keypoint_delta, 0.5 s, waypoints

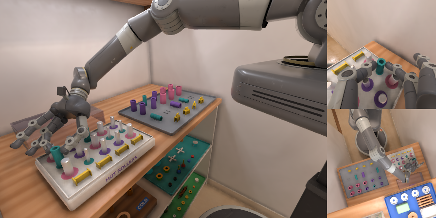R -316 293 371, -2 51 -86, -100 -5 0, 21, tips 0 -24 175, 30 94 176, 0 20 178, -30 95 177. Base. Camera 392, -1 43 90, 100 2 0

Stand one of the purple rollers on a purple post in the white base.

R521440522547522519475518510t500483500i500527483m500519500r500527483 B500500500
